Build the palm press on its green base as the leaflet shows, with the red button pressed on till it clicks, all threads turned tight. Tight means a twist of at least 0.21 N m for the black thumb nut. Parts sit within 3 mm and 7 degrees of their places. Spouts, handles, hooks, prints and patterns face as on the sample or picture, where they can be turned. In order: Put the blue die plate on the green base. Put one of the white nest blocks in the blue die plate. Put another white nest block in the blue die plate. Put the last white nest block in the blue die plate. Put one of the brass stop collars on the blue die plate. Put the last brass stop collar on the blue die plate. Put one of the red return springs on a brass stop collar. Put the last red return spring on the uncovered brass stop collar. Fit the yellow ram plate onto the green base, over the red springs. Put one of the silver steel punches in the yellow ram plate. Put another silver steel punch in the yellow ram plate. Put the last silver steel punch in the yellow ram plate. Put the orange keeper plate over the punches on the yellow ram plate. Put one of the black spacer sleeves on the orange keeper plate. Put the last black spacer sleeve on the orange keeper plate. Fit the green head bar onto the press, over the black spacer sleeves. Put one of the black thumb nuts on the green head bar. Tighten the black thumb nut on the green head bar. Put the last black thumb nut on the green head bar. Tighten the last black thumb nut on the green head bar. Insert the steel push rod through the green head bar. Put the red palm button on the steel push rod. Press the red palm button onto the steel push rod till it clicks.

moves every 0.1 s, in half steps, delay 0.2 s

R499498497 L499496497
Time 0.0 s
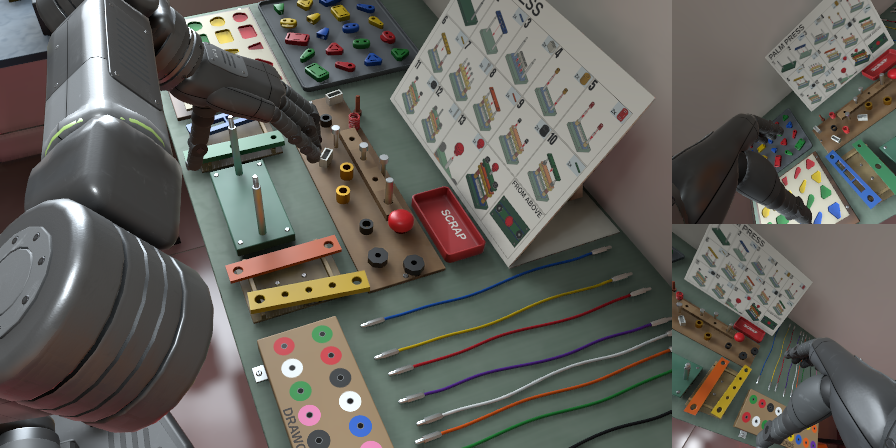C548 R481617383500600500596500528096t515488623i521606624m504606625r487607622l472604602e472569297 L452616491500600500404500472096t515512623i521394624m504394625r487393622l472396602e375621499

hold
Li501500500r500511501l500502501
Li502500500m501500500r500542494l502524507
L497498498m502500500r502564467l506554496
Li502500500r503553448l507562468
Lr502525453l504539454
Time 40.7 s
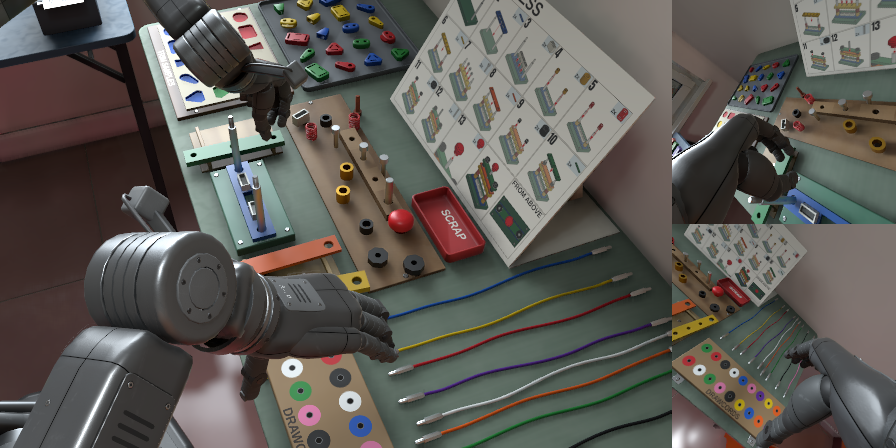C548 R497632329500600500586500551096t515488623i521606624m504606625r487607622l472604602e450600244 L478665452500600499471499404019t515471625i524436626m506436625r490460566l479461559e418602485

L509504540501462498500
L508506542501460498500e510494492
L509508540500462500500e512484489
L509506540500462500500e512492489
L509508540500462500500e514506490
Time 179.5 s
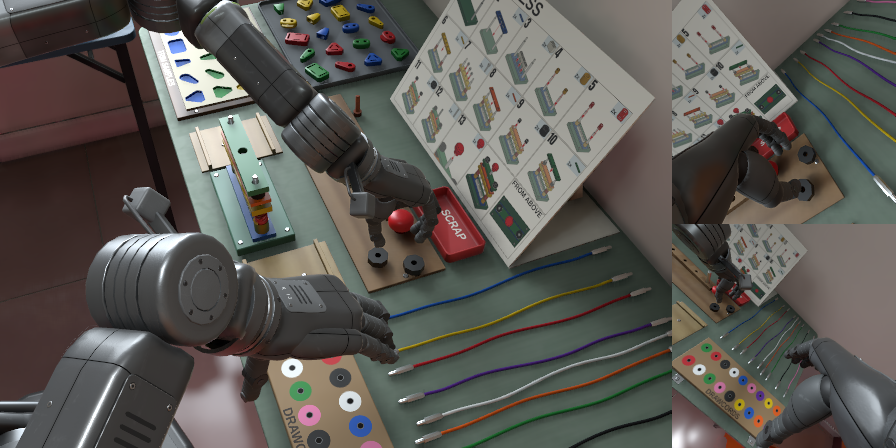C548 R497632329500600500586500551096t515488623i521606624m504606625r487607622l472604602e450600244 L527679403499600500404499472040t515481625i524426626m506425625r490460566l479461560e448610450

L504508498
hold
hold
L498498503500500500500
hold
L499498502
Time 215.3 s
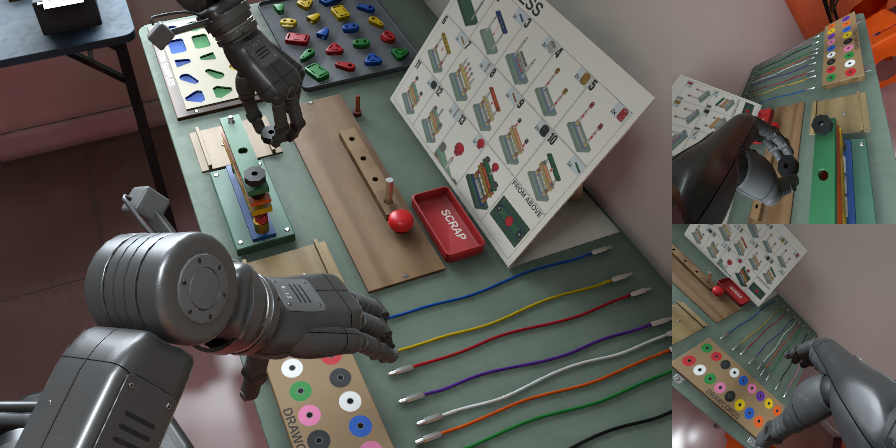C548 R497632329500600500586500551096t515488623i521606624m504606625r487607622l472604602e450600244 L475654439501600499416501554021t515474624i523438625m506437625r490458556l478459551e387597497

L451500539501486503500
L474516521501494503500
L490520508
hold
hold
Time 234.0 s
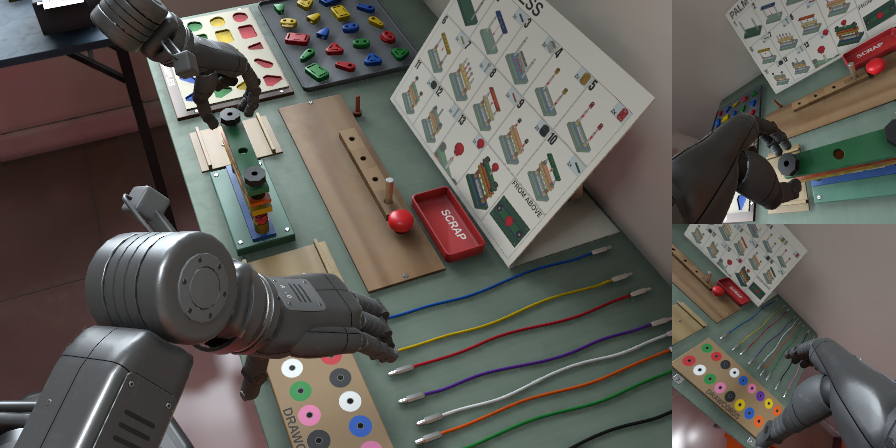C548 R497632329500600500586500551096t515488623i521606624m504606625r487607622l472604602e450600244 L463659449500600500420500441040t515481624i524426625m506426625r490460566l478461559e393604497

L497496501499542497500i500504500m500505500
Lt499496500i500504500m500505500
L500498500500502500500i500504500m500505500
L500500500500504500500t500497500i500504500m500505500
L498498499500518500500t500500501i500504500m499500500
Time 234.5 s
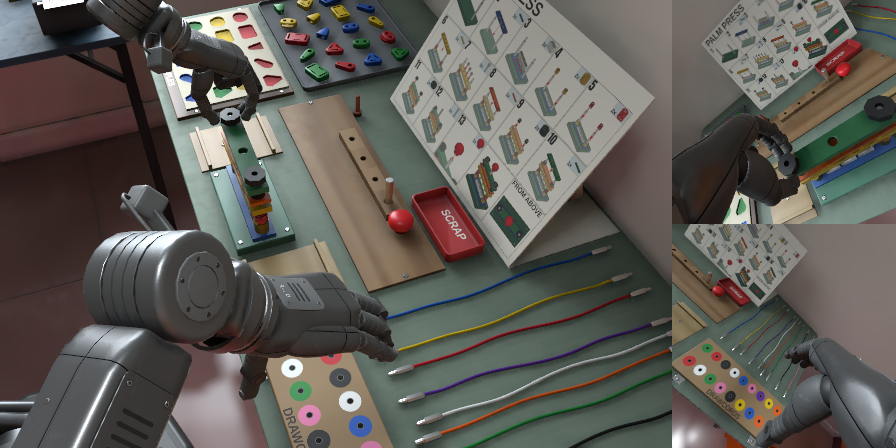C548 R497632330500600500586500551096t515488623i521606624m504606625r487607622l472604602e450600244 L463659449500600500407500464027t515475624i524432625m506433625r490460566l478461559e385606499

L497498501500538500500t500501500i500504500m500499500
L497500501500560500500t500495499i500502500m500503499
L497498501500574500500t502481494i499508497m500510496r500500498l501500498
L497498498500580500500t503470489i498515495m499516494r500500497
L497498498498578499500t503467487i497518494m499517493l501500497e480498501
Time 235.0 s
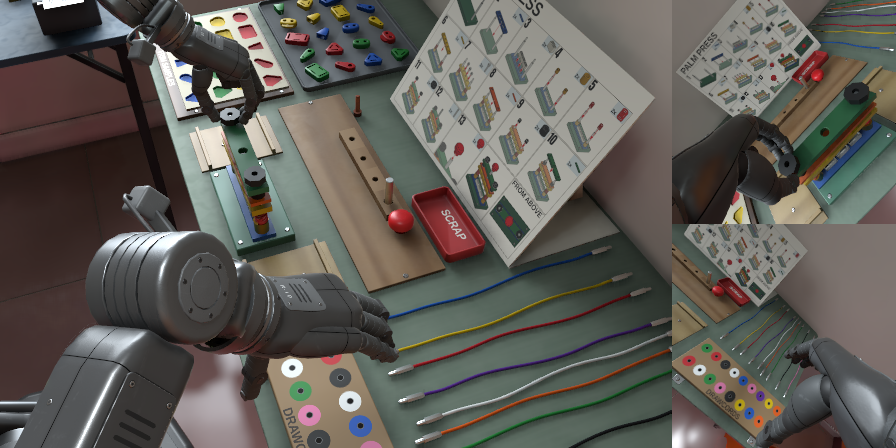C548 R497632330500600500586500551096t515488623i521606624m504606625r487607622l472604602e450600244 L463659450500600500400500505023t515473624i524434626m506435625r490460566l479461559e376608500

L498496499498568499500i497518494m500517493r500500497
L498496499498552499500r500500497l500500498
L498496499501530498500t502471488i498516494m500515493l500500498
L497496498501512498500t501478492i498512496m500512495r500500497l500500498
Ll500499498
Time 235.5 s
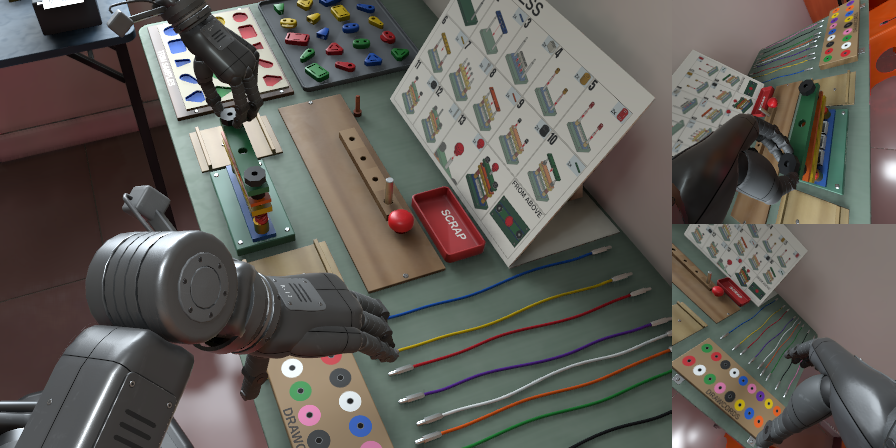C548 R497632330500600500586500551096t515488623i521606624m504606625r487607622l472604602e450601244 L463659450500600500416500555021t516472624i524435625m506436625r490460561l479460555e374608500

Lt501478493r500499497l500499498
L498496499500502500500t502473490i498515495m500514494l500499498
L498496499500518500500t503469488i498517494m499516493r500499498l500499498
L497498498500536500500t502470488i498516494r500499498
L497498498502558501500t501478492i497512496m500512495l500499499
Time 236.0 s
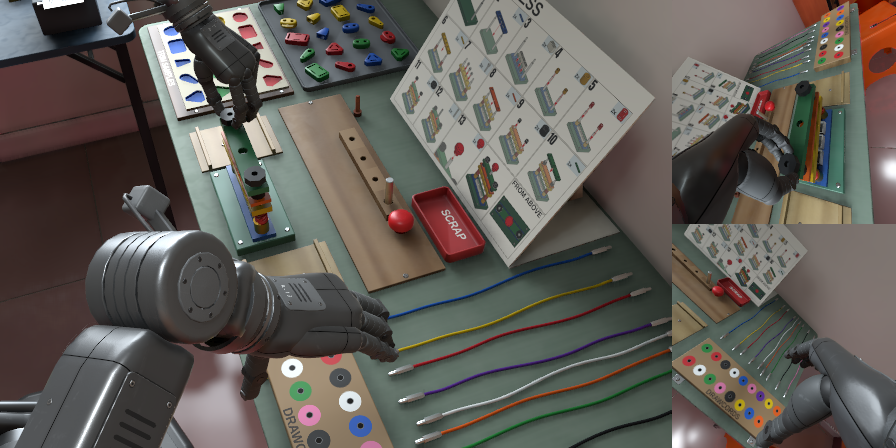C548 R497632330500600500586500551096t515488623i521606624m504606625r487607622l472604602e450601244 L463659450501600500420501560021t515472624i525435625m506436625r490459558l478459552e375608500

L498496499502574501500t501478493r499499499
L498496499500584500500t502476492m501513494r499499499
L497496501498584499500t502477493m500512495e563494490
L497496501500570500500r500499499
L497496501500552500500
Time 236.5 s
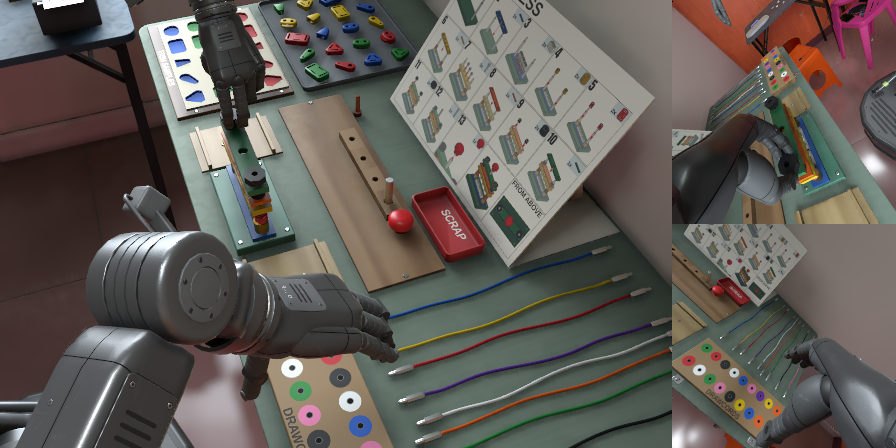C548 R497632330500600500586500551096t515488623i521606624m504606625r487607622l472604602e450600244 L463659449500600500474500597021t515472624i524435625m506436625r490458556l478458551e387608498

L498496499500532500500
Lt501476491i498513496m500513494
Lt501472489i498514495m500514493
Lt501469488i498516495m500515493
L496496499500502500500t501468486i497517494m500516492
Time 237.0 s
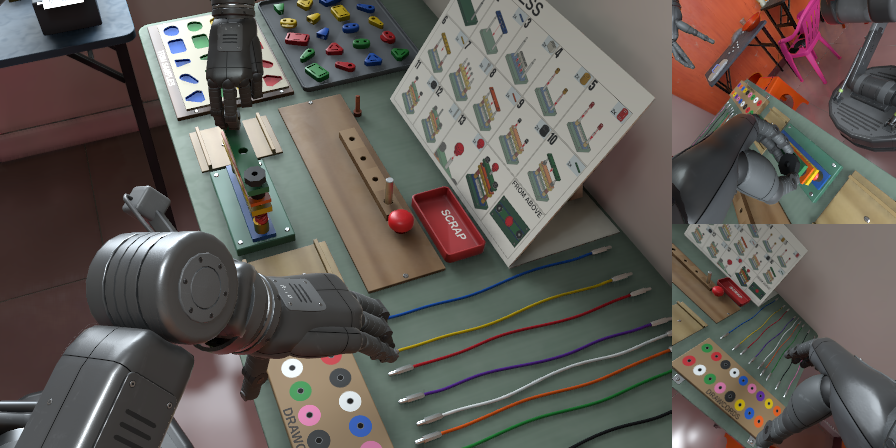C548 R497632330500600500586500551096t515488623i521606624m504606625r487607622l472604602e450600244 L463659449500600500499500600021t516472624i524435625m506436625r490457556l478458551e393608497

L496496499500516500500t501468487
L496498499500534500500
L498498499500554500500
L497496501500570500500e561496479
L497496501500578500500
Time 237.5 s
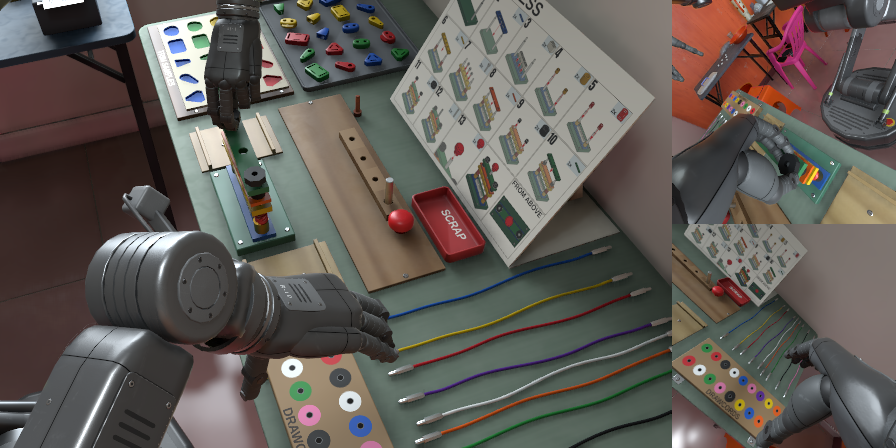C548 R497632329500600500586500551096t515488623i521606624m504606625r487607622l472604602e450600244 L463659449500600500522500597021t516472624i524435625m506437625r490457556l478458551e399608495

L496496499500578500500
L496496499501564498500e549494475
L496498502500548500500t496468487
L496496502502530501500t493468486m500514493
hold
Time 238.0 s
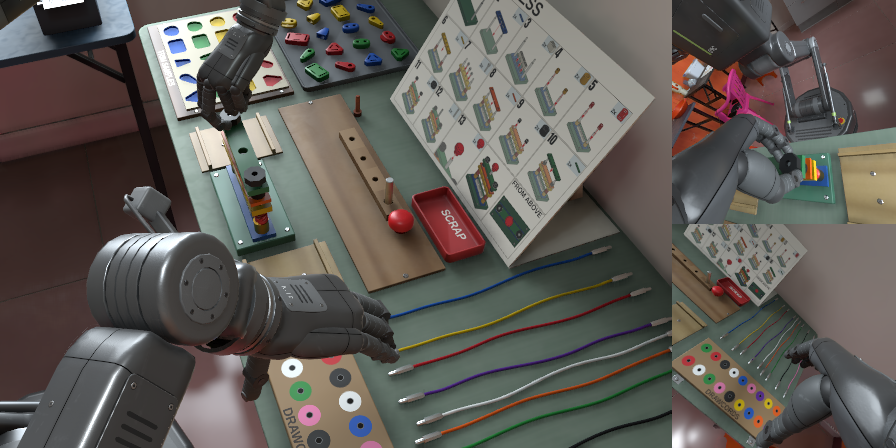C548 R497632329500600500586500551096t515488623i521606624m504606625r487607622l472604602e450600244 L463659449500600499575500567020t522471624i523435625m506438624r490457556l478458551e413607489

Lt491468486
hold
L496496502500502500500
L496498502500512500500t490469486
L496498502501524498500
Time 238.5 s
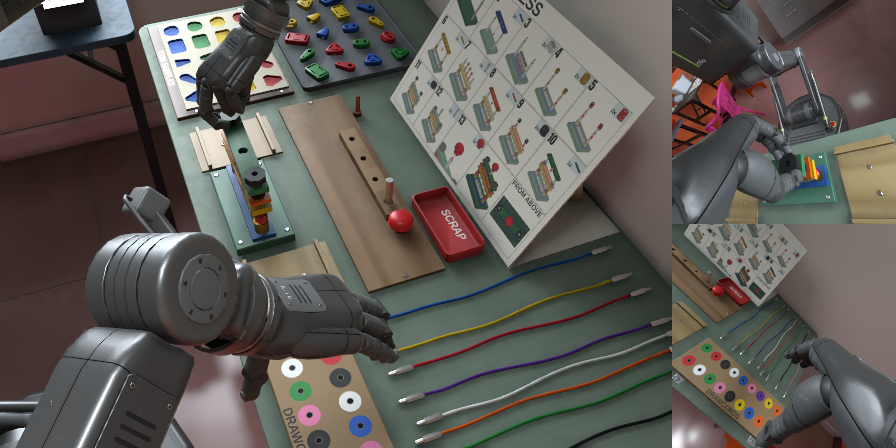C548 R497632329500600500586500551096t515488623i521606624m504606625r487607622l472604602e450600244 L463659449500600500578500563020t521471624i523435625m506437625r490457556l478458551e414607488

L496496502501532498500t489469486i499516494
L497496501500532500500e519484486
L497498501500522500500t488469486
hold
Lt487468486i498515495
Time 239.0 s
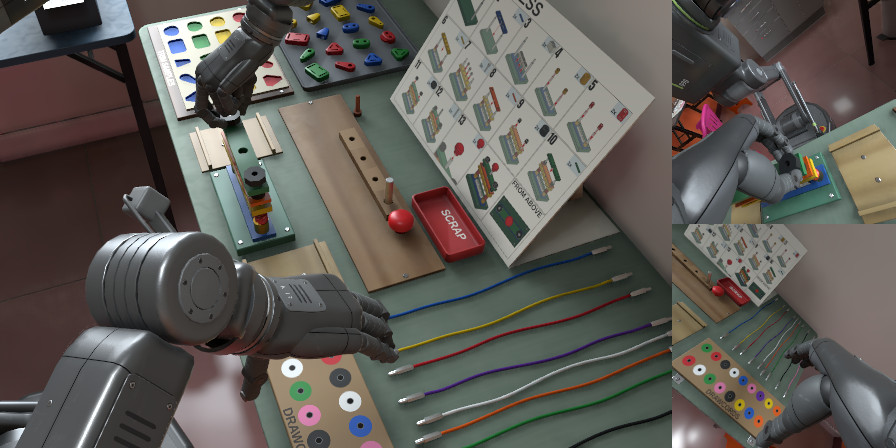C548 R497632329500600500586500551096t515488623i521606624m504606625r487607622l472604602e450600244 L463659449500600500590500544019t521471624i524436625m506437624r490457556l478458551e417606486

hold
Lt491474490i499512496m500512495
Lt495490498i500505499m500505499
Lt500501500i500499500m500499500
Lt500501500
L499498502t499501500i499498500m500498500
Lt499502500i500498500m500498500
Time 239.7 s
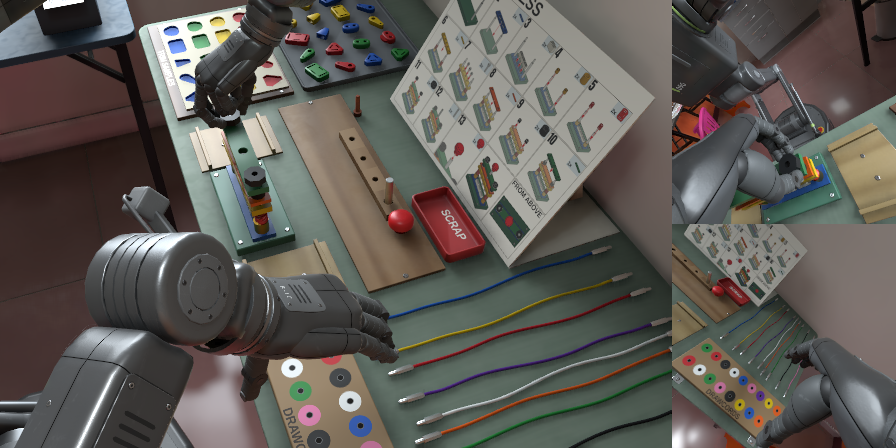C548 R497632329500600500586500551096t515488623i521606624m504606625r487607622l472604602e450600244 L463659449500600500590500543023t522473624i524435625m506436625r490457556l478458551e417606486

Lt498505500i500495500m500494500r500500501l500500501
Lt495509500i500492500m500490500r500501504l501502503
Lt495506500i500494500r500503505l500501503
Lt495503500m500495500r500502506l501502505
Li500499500l500501503
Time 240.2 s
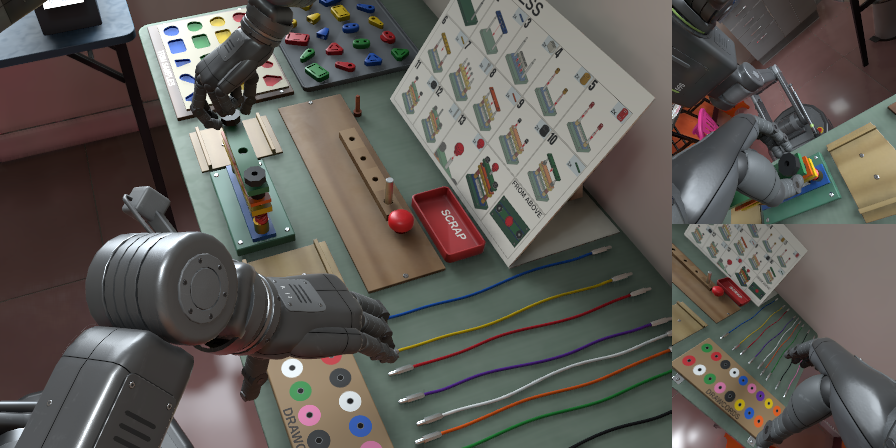C548 R497632329500600500586500551096t515488623i521606624m504606625r487607622l472604602e450600244 L463659449500600500591500542039t518481624i524427625m506426625r490459559l478459553e418606486

hold
Lr500500502l500500502
Lr500500502
Lr500500502
L497496501t500498500i500502500m501502500r500500502l501501502
L497484501t500495500i500504500m501507500
L500470500i500504500m500510500
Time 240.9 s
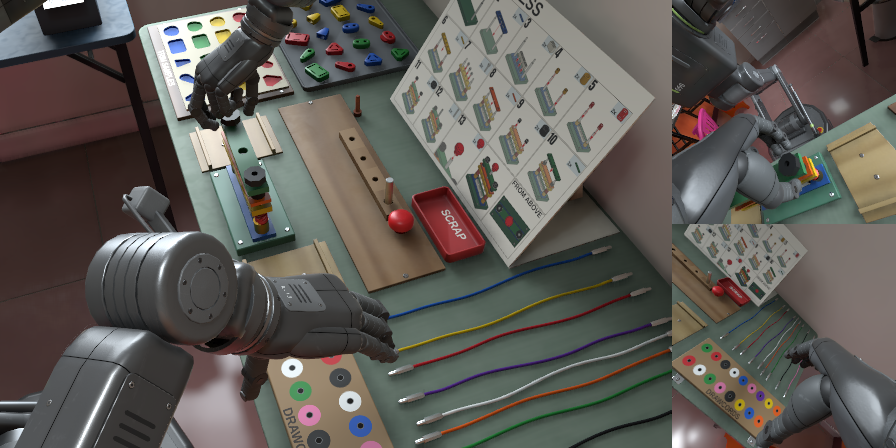C548 R497632329500600500586500551096t515488623i521606624m504606625r487607622l472604602e450600244 L463659449500600500591500542040t516481624i524426625m506425625r490460565l478461558e418605486

L511458495500494500500t499496500i500504500m500505500
L523456492500486500500t499496500i500504500m500504500
L537468489500478500500i500504500
L548484487500470500500t500496500i500504500
L552494485500464500500i500501500m500501500e528492478
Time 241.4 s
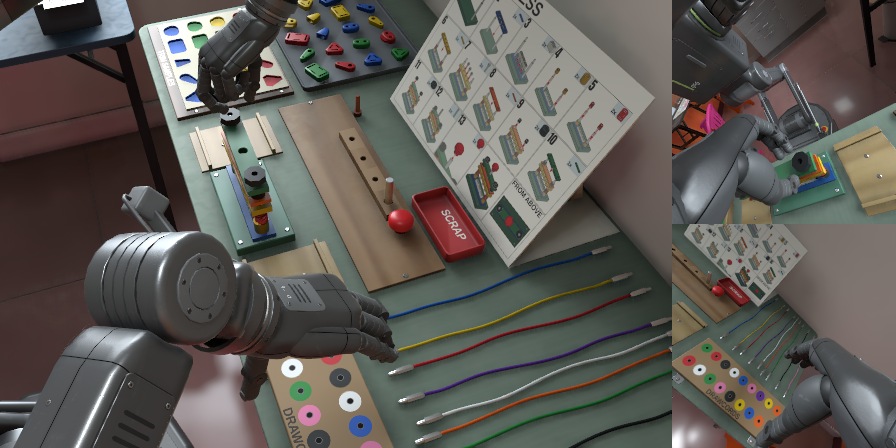C548 R497632329500600500586500551096t515488623i521606624m504606625r487607622l472604602e450600244 L468650448500600500586500551026t515474624i524433625m507434625r490460566l479461559e420603484

L549500485500464500500t501489497i499505499m500506498r500500498l500499498
L549504485501464498500t500499500i500501500m500501500r500500501l500499500
L549510485499464497500t501492498i500504499m500504499r500500499l500499499
L549512485499464497500t500504501i501498500m500497501r500500501l500500501
L548514487500464500500t500503501i500498501
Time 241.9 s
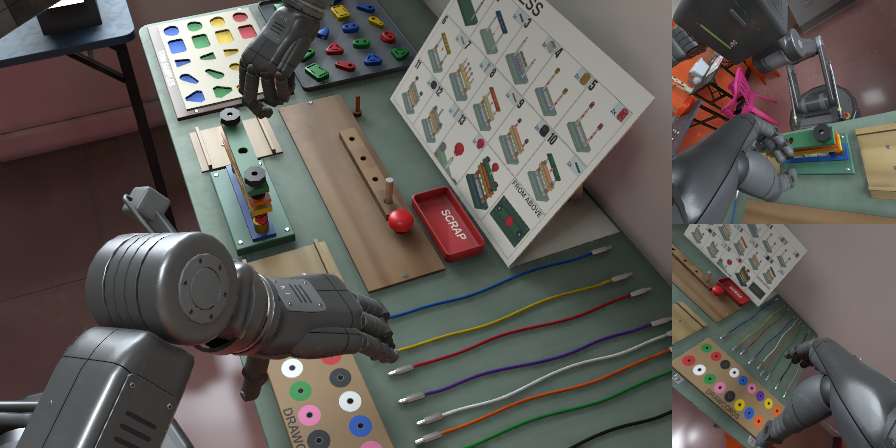C548 R497632329500600500586500551096t515488623i521606624m504606625r487607622l472604602e450601244 L482651444500600500564500577016t515468623i523437625m507438624r490460566l479461559e427603478

L548514487500464500500
L548514487501464498500
L546516486501464498500e517504483
L546518486499464497500
L548518487499464497500
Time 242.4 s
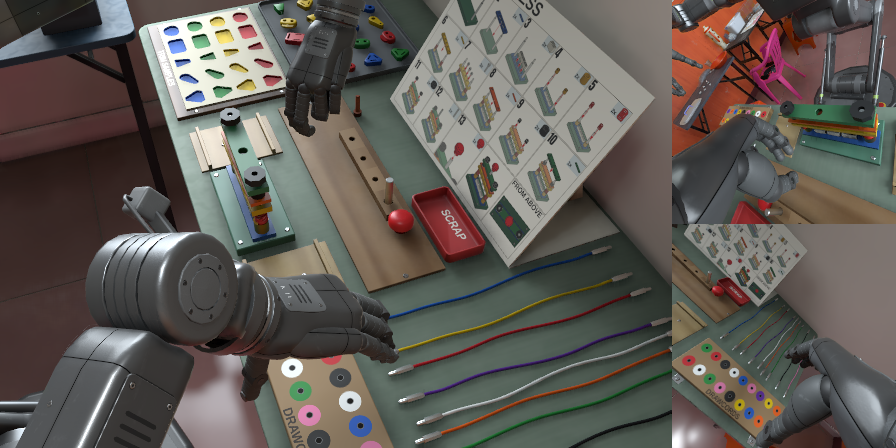C548 R497632329500600500586500551096t515488623i521606624m504606625r487607622l472604602e450601244 L496655440499600500535500594020t515471624i523435626m507435625r490460566l478461559e433606473

L546518486500464500500
L545520488500464500500
L544522486499464497500
L542522488499464497500
L545524488501464498500e515508479
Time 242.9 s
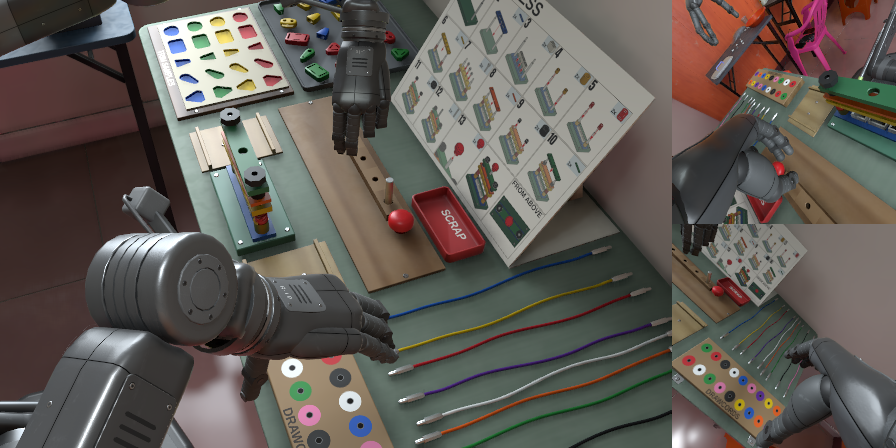C548 R497632329500600500586500551096t515488623i521606624m504606625r487607622l472604602e450601244 L509661436500600500501500600021t515471624i523435626m507435625r490460566l478461559e437609468

L542528488501468498500e519510476
L540528489500472500500e515514474
L530530492500480500500
L522524493499490497500
L509516497499496497500
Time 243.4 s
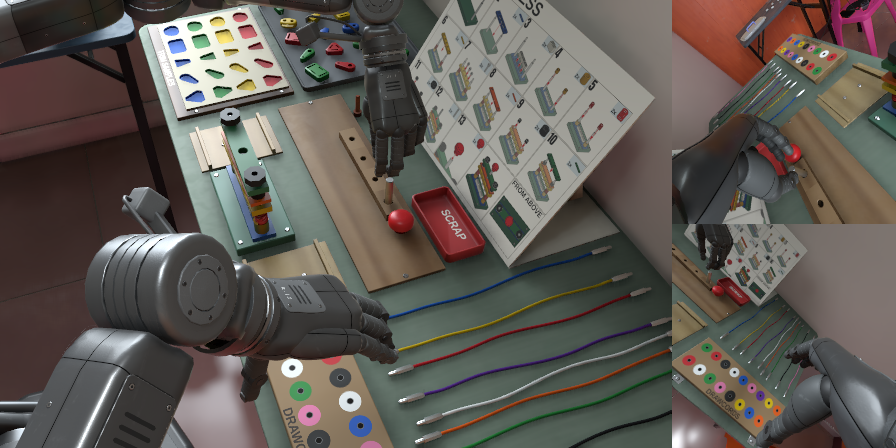C548 R497632329500600500586500551096t515488623i521606624m504606625r487607622l472604602e450601244 L520669433499600500474500597021t515471624i523435626m507435625r490460566l478461559e442613462

hold
hold
L496496502500500500500
hold
hold
hold
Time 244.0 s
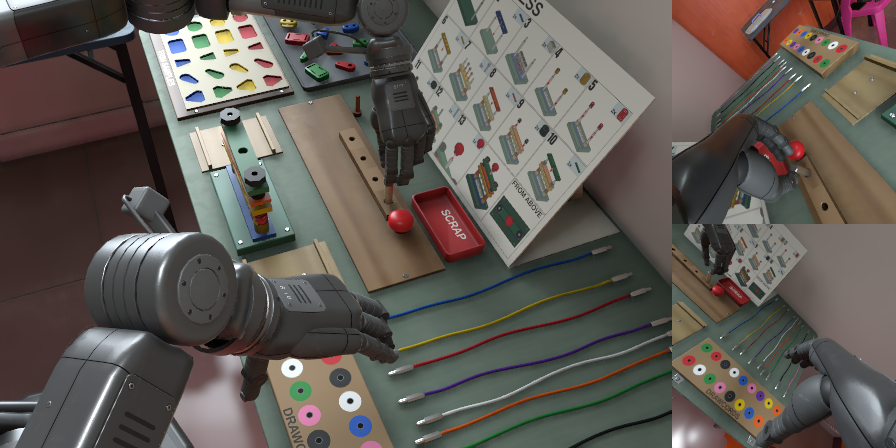C548 R497632329500600500586500551096t515488623i521606624m504606625r487607622l472604602e450601244 L522671432500600500472500596021t515471624i523435626m507435625r490460566l478461559e442614461

L497498501
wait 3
L496506502
L498516503
L498524503
L499528502
L497524501
L496518502
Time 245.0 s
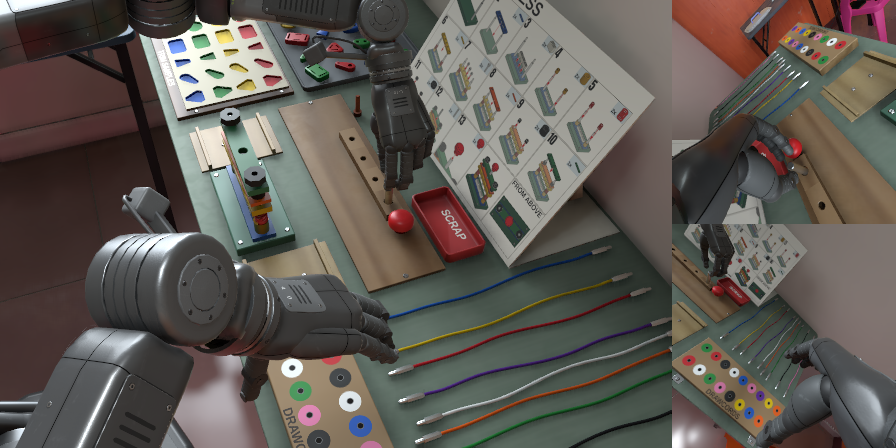C548 R497632329500600500586500551096t515488623i521606624m504606625r487607622l472604602e450601244 L522676433500600500472500596021t515471624i523435626m507435625r490460566l478461559e443617460

L498508503501500498500
L499502502
hold
hold
Lt500495500i500506500m500504500
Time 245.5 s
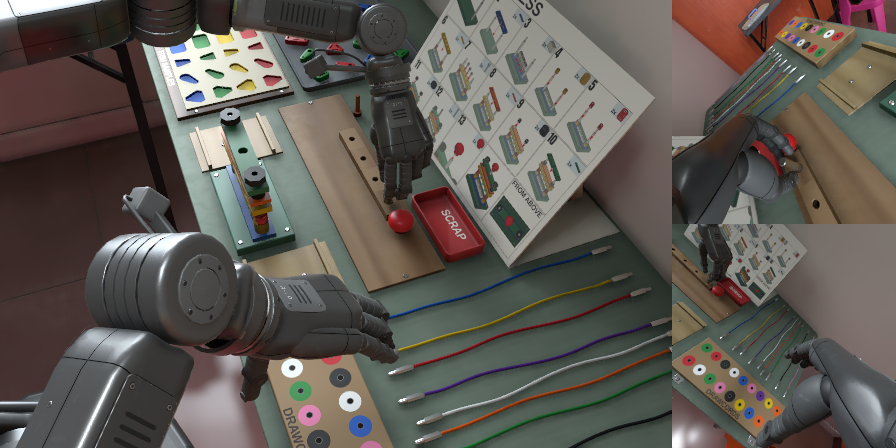C548 R497632329500600500586500551096t515488623i521606624m504606625r487607622l472604602e450601244 L522679433500600500472500596021t515471624i523435626m507435625r490460566l478461559e443619460

hold
Lt500495500i500507499m500505500
Lt500496500i500507499m500505500
Lt500496500i500506500m500505500
Lt500496500m500505500
Lt500501500i500499500m500505500
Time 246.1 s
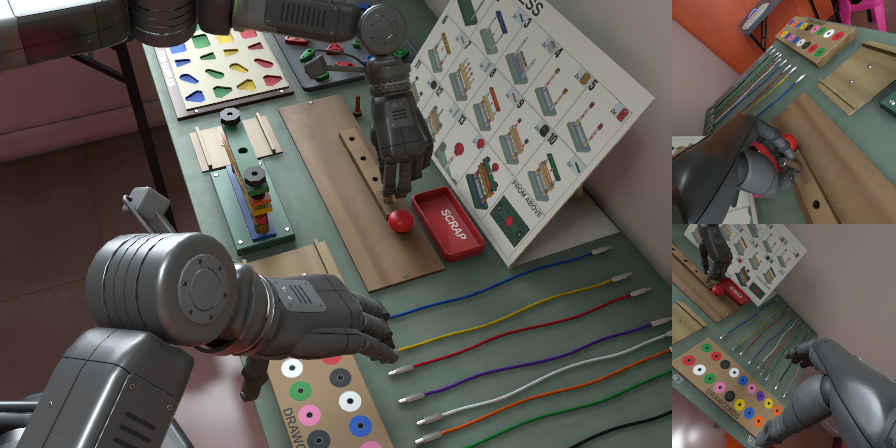C548 R497632329500600500586500551096t515488623i521606624m504606625r487607622l472604602e450601244 L522679433500600500472500596007t515465624i524443625m507442625r490460566l478461559e443619460

Lt500495498i499503499m500502499
Lt501489496i499505498m499503498r500500497l500500498
Lt501488496l501500497
L497488501m499504498r500500497
L497472501i499505498r500500497l501499497
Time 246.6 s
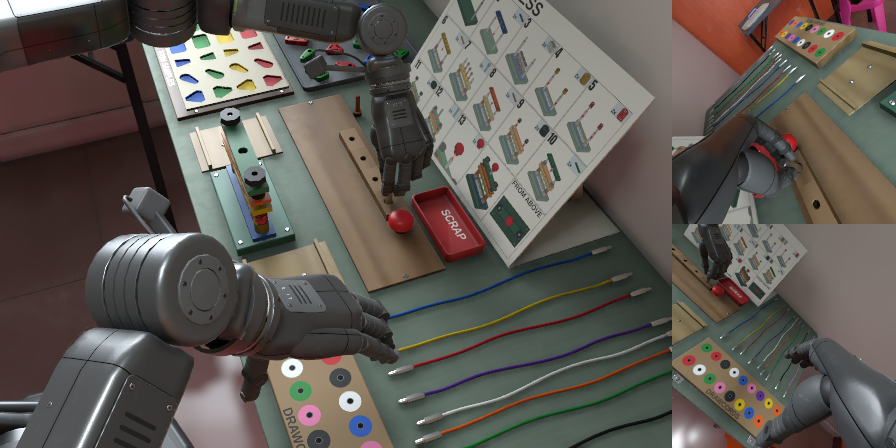C548 R497632329500600500586500551096t515488623i521606624m504606625r487607622l472604602e450601244 L522680433500600500472500596004t515464624i524445626m506444625r490460565l478461558e443619460

L490456500500498500500m500505497r500500497
L476448500500496500500l500500498e478462536
L456440504500490500500r500500497l500500498e455452561
L434436503500480500500t501490497i499505498m500505498l500500498e432446580
L417438503500474500500t501489497m500506498r500499497l500499498e419446582
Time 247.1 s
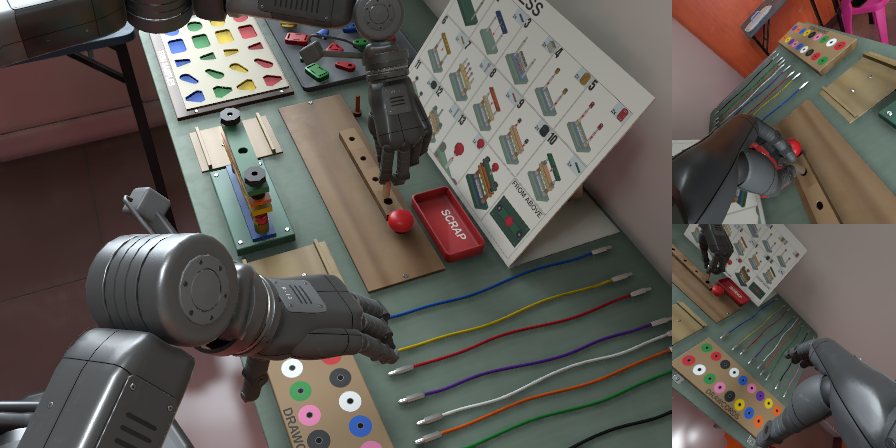C548 R497632329500600500586500551096t515488623i521606624m504606625r487607622l472604602e450601244 L519670433500600501470499595003t515463624i524446625m506444625r490460560l479460554e437611468

L407436501497472501500t501488496i498506498m500507497l500499498e410444574
L403440499497472501500t501487496
L402444498499472502500i498507498r500499499l500499499
L399450498499472502500
Re500500500 L398454500499470502500e402464536
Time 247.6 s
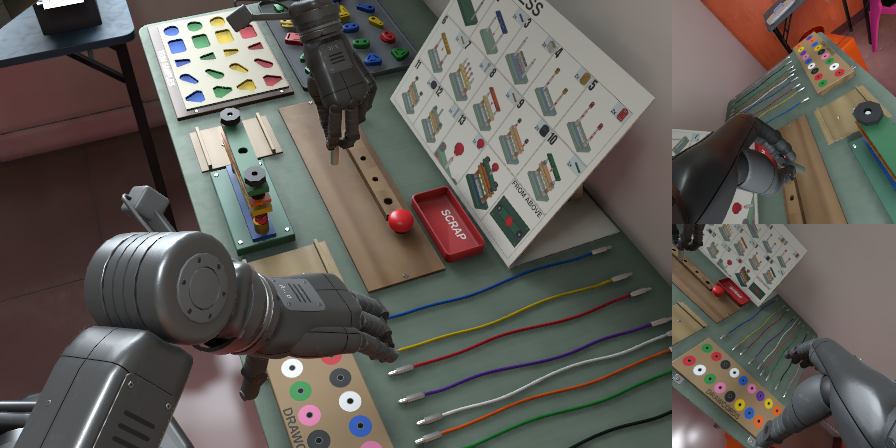C548 R497632329500600500586500551096t515488623i521606624m504606625r487607622l472604602e450600244 L496654434501600501447500585002t515462624i524446625m506444625r490459557l478459552e413597488

L402464500499474502500i498507497r499499499e410474528
L413480498499480502500e424494522
L435498499499486502500e443502516
L463516501
L484522501501498503500
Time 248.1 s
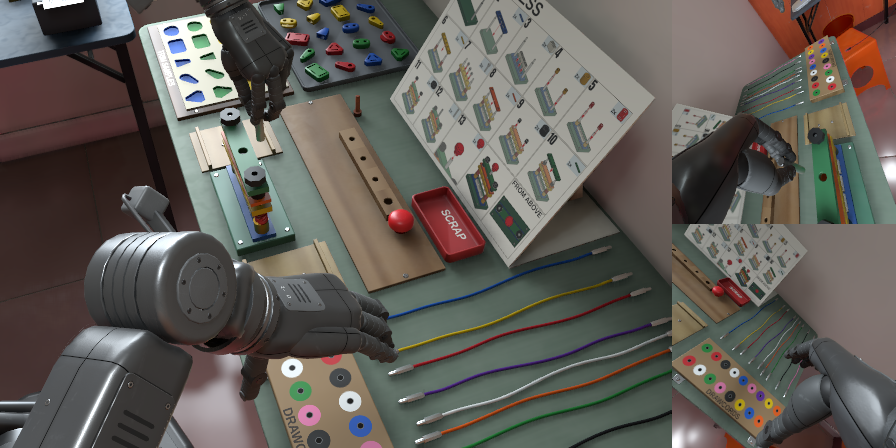C548 R497632329500600500586500551096t515488623i521606624m504606625r487607622l472604602e450600244 L471645434501600500429501570002t515462624i523446625m506444625r490458556l478458551e390592495

L496512499
hold
hold
hold
hold
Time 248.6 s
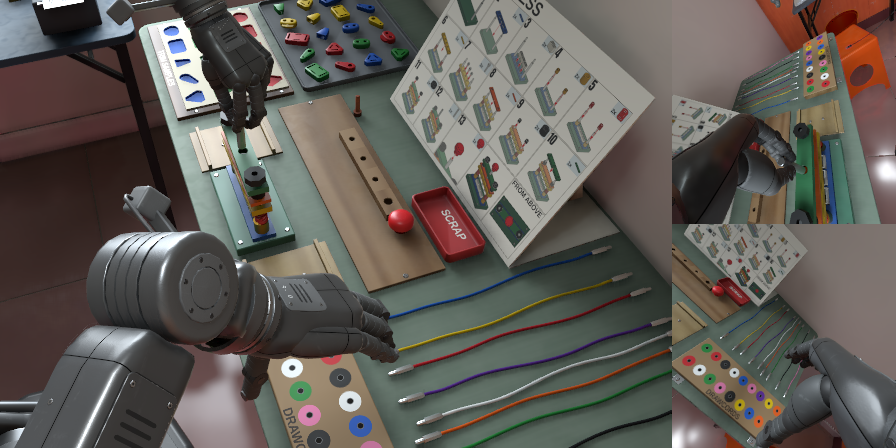C548 R497632329500600500586500551096t515488623i521606624m504606625r487607622l472604602e450600244 L468649434500600500428500569002t515462624i523446625m506444625r490458556l478458551e389593496

hold
hold
L499500502497500498500
L499504502494500498500
L499508502
L497512501
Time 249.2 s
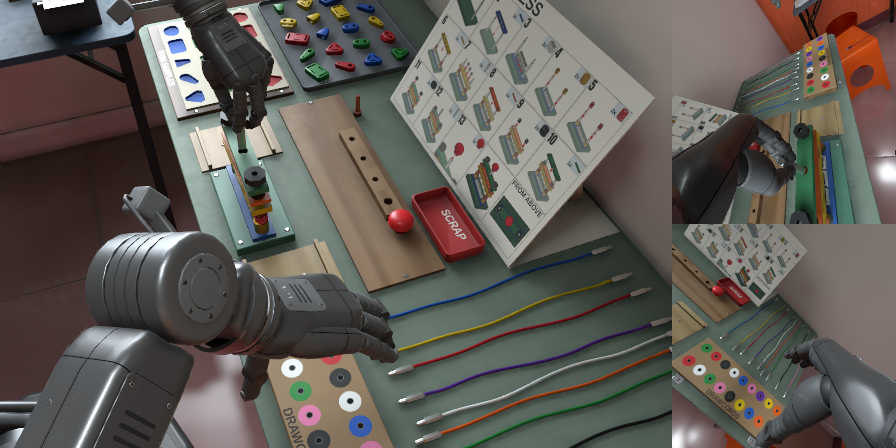C548 R497632329500600500586500551096t515488623i521606624m504606625r487607622l472604602e450600244 L468649434500600498428502569002t515462624i523446625m506444625r490458556l478458551e388594496

L497508501
hold
L498498499
hold
hold
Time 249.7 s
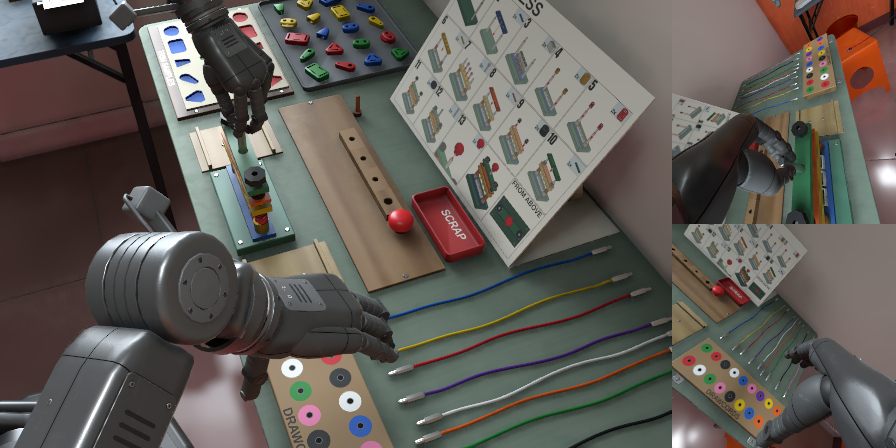C548 R497632329500600500586500551096t515488623i521606624m504606625r487607622l472604602e450600244 L468651434500600497428502569002t515462624i523446625m506444625r490458556l478458551e388595496

hold
L496502499
L496506499501500498500
L496512499
L497516501
L497518501
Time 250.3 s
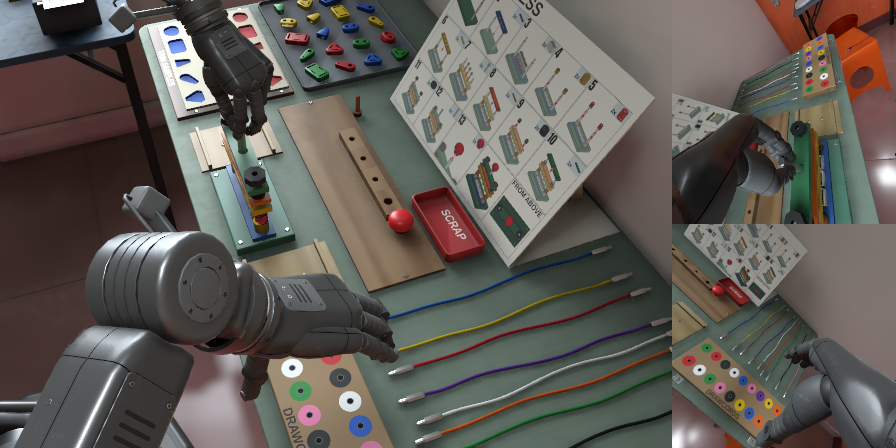C548 R497632329500600500586500551096t515488623i521606624m504606625r487607622l472604602e450600244 L468653434501600498428502569002t515462624i523446625m506444625r490458556l478458551e388596497

L499516502
L497510501
hold
hold
hold
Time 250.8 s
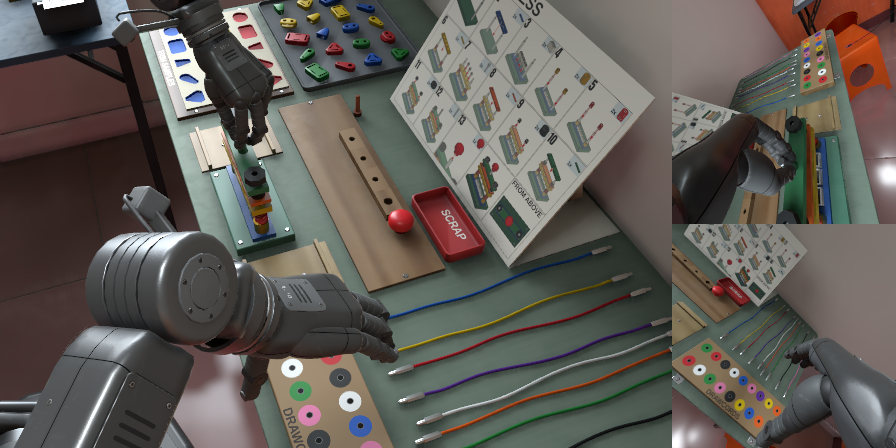C548 R497632329500600500586500551096t515488623i521606624m504606625r487607622l472604602e450600244 L468657434501600498428502569002t515462624i523446625m506443625r490458556l478458551e388597497

Lt501494498i499503499m500504498
Lt500501500i500501500m500501500
Li500499500m500499500
Lt500502500i500498500m500498500
Lt500502500i500498500m500497500
Lt500503500i500497500m500497500
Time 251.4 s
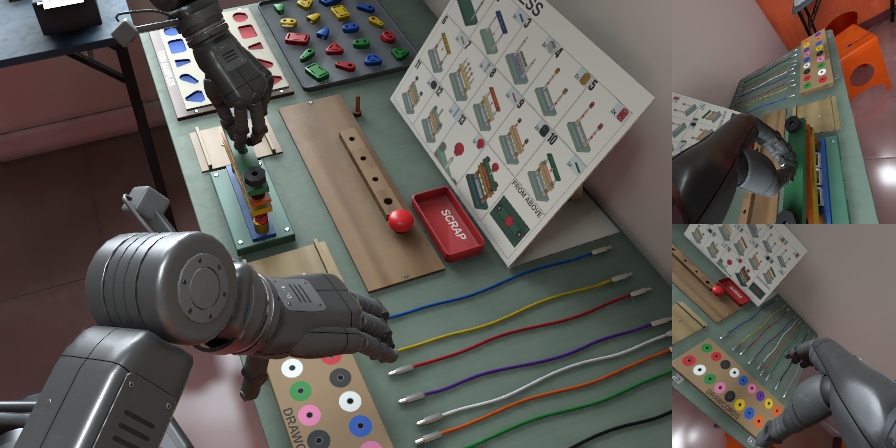C548 R497632329500600500586500551096t515488623i521606624m504606625r487607622l472604602e450600244 L468657434501600498428502569006t515464624i524444626m506442625r490458556l478458551e388597497

Lt500508500i500489500m500491500r500500503l501502502
Lt500513500i500483499m500487499r500501504l501502503
Lt500517500i500481500m500484500r501503505l501502506
Lr500501506
Li500494500l500501503
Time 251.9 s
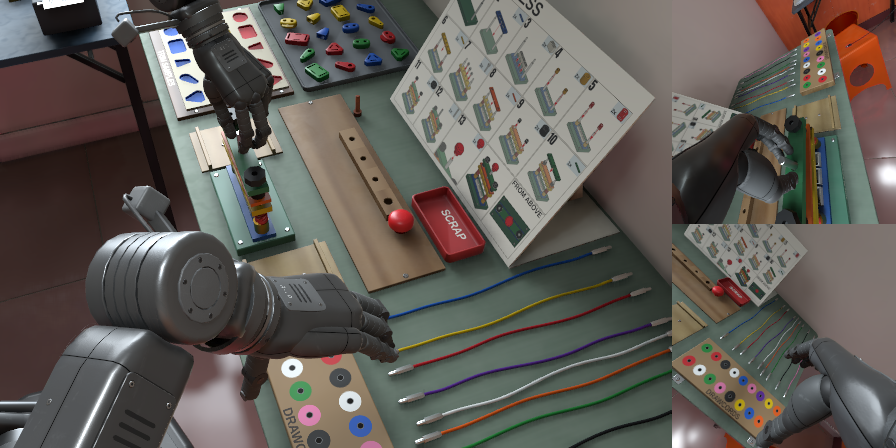C548 R497632329500600500586500551096t515488623i521606624m504606625r487607622l472604602e450600244 L468657434501600498428502569033t515477624i524428625m506428625r490459560l479460554e388597497

Lr500499503l500500502
Lr500500502l500500502
Lr500500502
L498490499
L498474499
L508460498
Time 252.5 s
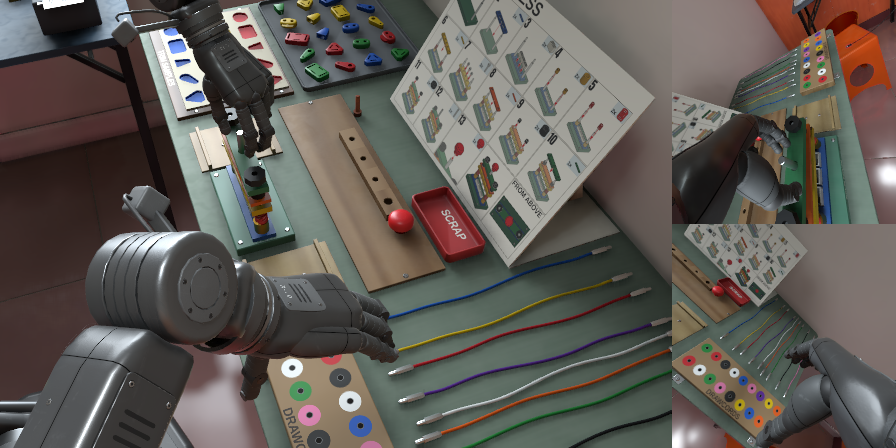C548 R497632330500600500586500551096t515488623i521606624m504606625r487607622l472604602e450600244 L468656434501600498428502569047t515484624i524422625m506422625r490460566l478461559e388597497

L523452494500496500500e520474489
L550460488500492500500e541466482
L575480484500488500500e567472474
L592498479501486498500e583476465
L595514478503484499500e586484460
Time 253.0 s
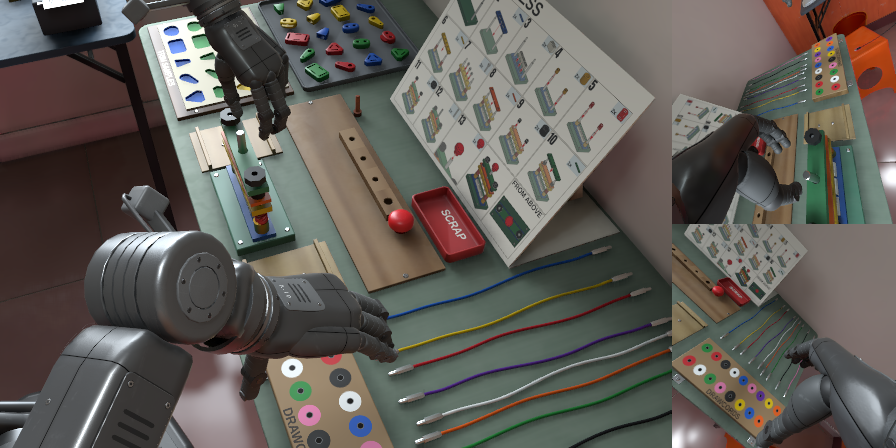C548 R497632329500600500586500551096t515488623i521606624m504606625r487607622l472604602e450600244 L478647432501600498424502565047t515484624i524422625m506422625r490460566l478461559e397591493

L595526478502484501500e587492456
L594530480501484498500e585500452
L589538481501484498500e579512450
L586546482501484498500e574516449
L585550483501484498500
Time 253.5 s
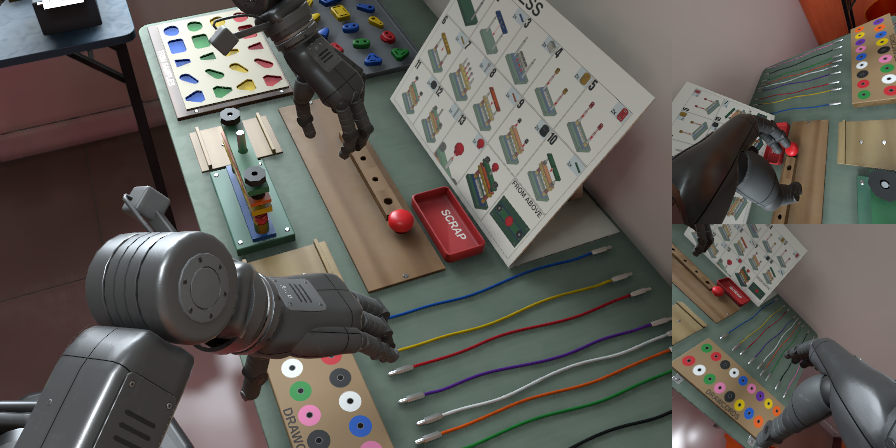C548 R497632329500600500586500551096t515488623i521606624m504606625r487607622l472604602e450600244 L505655426500600499415500553047t515484624i524422625m506422625r490460566l478461559e420589480

L581562485501482498500
L570568487501484498500
L548572490501488498500
L528566495e531538470
L510552500e517528483
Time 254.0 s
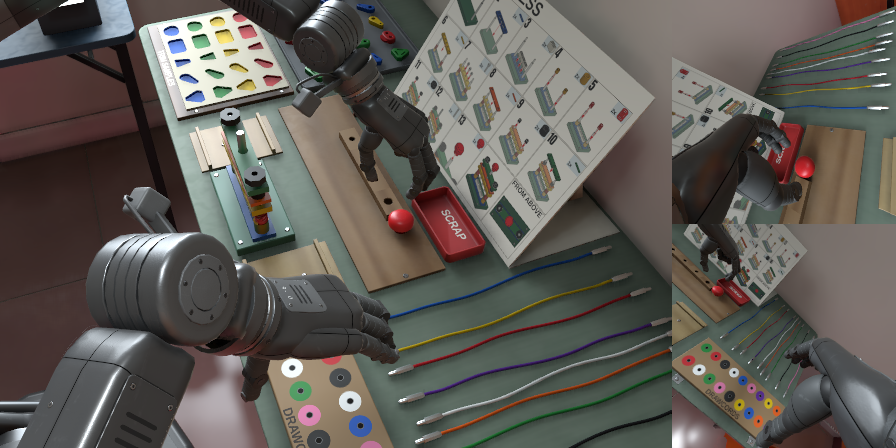C548 R497632329500600500586500551096t515488623i521606624m504606625r487607622l472604602e450601244 L524671421500600500409500541047t515484624i524422625m506422625r490460566l478461559e437599467

L501530503
L496514502
hold
hold
hold
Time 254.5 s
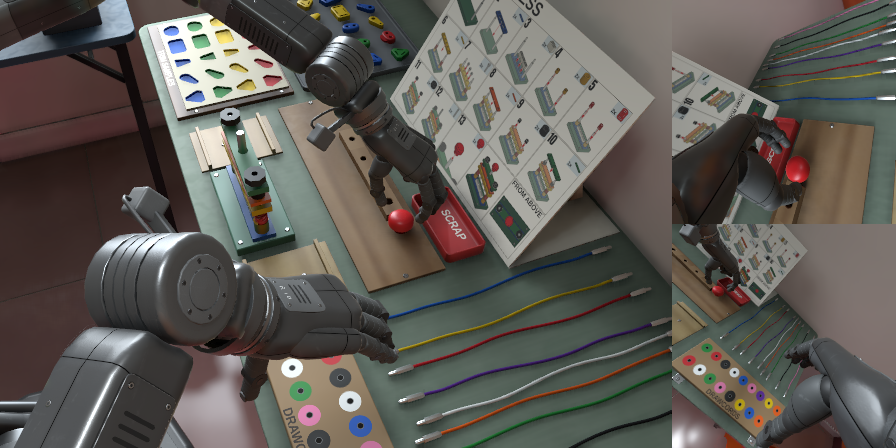C548 R497632329500600500586500551096t515488623i521606624m504606625r487607622l472604602e450600244 L526679421500600500409500541047t515484624i524422625m506422625r490460566l478461559e439603465

hold
L497510505t500498500i500501500m500501500
L494524505500498500500t501492499i500503500m500504499r500500499l501500499
L495532504t500498500i500501500m500501500r500501500l501500500
L497528501t500501500i500501500r500501500
L497516501r500500501l500500501
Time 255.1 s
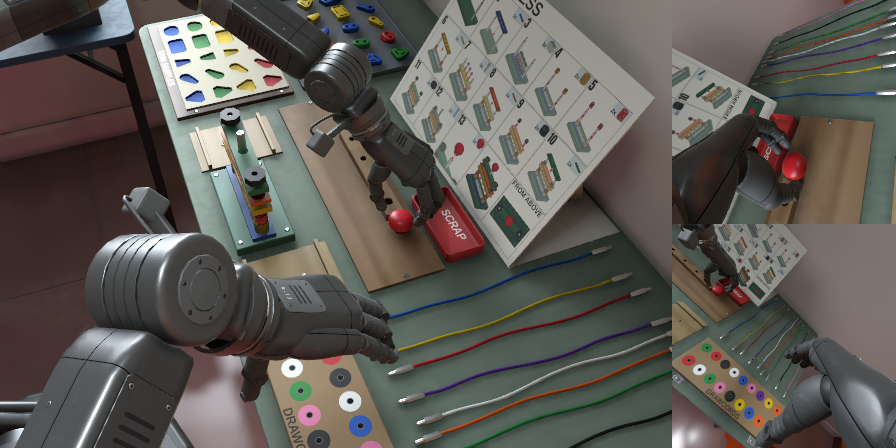C548 R497632329500600500586500551096t515488623i521606624m504606625r487607622l472604602e450600244 L526684422500600500408500540040t515480624i524424625m506425625r490460566l479461559e439605465

L497504501
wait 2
Lt500495500i500505500m500505500
hold
Li500505500m500505500
Lt500496500i500505500m500505500
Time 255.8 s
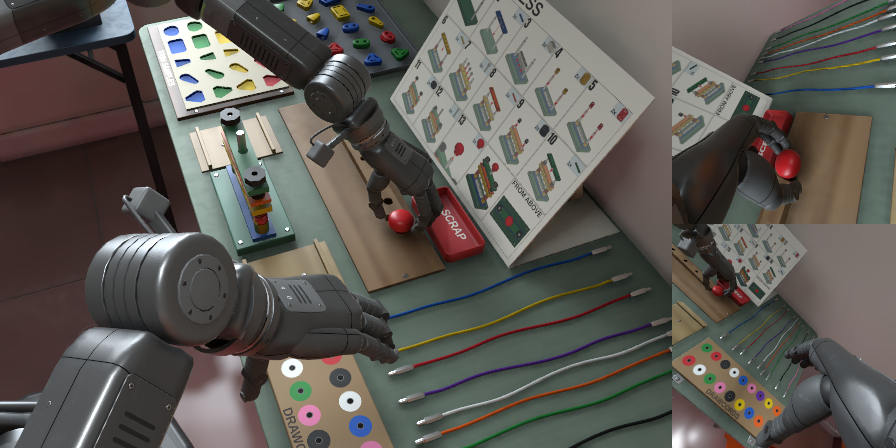C548 R497632329500600500586500551096t515488623i521606624m504606625r487607622l472604602e450600244 L526686422500600500408500540040t515481624i524426625m506426625r490460567l479461560e440606464

Li500505500m500505500
Lt500501500i500502500m500502500
Lt501494499i499502499m500502499r500500499l500500499
Lt501487498i499504499m500505498r500500497l500500497
Lt502481496i499507498m500507497l501500497
Lt501483496r500500497
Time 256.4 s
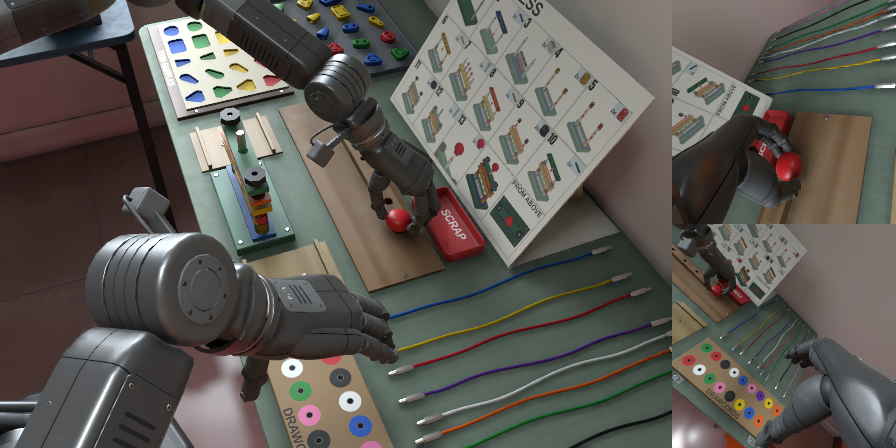C548 R497632329500600500586500551096t515488623i521606624m504606625r487607622l472604602e450600244 L526686422500600500408500540033t515479624i524431625m506431625r490460566l479461559e440606464

L493490503t501483496i499509498m499509497r500500497l501499497
L488474504r500500497
L471454507r500500497e482462519
L449436511i499509498m500509497r500500497l500500498e466442532
L428426516e449432542
